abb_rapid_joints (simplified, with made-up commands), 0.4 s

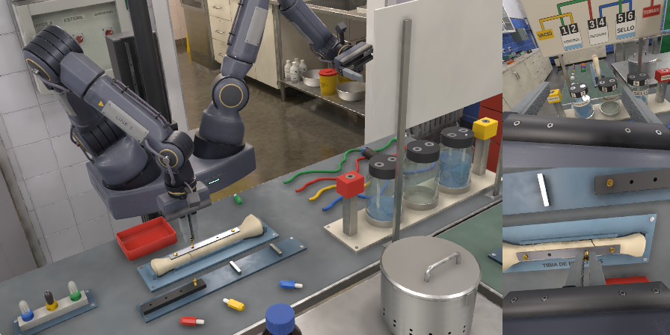R joints -3 36 14 111 -40 46 -134, 421 -121 71, 0 0 -100, 0 -100 0, 8. L joints 65 6 -20 113 90 85 25, 318 544 299, 100 -4 -8, -6 -96 -27, 110. Torso joints 538. Base. Camera 1340 -429 741, -78 41 -47, 51 86 -9
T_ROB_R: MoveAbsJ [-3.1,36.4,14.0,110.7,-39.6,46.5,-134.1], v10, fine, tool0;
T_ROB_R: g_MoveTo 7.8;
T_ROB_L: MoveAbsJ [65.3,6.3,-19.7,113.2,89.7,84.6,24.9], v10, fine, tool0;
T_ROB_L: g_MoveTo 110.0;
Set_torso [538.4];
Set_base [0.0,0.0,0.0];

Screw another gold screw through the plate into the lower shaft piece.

T_ROB_R: MoveAbsJ [-3.2,37.2,13.6,110.9,-40.2,45.5,-133.4], v20, fine, tool0;
T_ROB_R: g_MoveTo 0.0;
Set_base [-0.1,0.0,0.0];
